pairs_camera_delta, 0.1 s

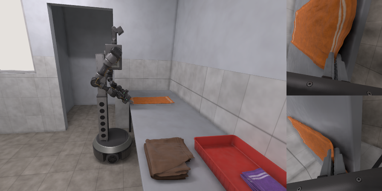R -142 88 1744, 68 44 58, -63 77 15, 3. L -181 29 1914, 78 63 6, -63 76 15, 3. Base. Camera 638, 4 -95 -30

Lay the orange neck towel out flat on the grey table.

R: position x=+0 y=+1 z=-1 rotation rx=+0.0 ry=+0.0 rz=+0.1 grip=-3 | L: position x=+0 y=+1 z=+1 rotation rx=+0.0 ry=+0.0 rz=+0.1 grip=+1 | base forward=+0 left=+0 turn_left=+0.0
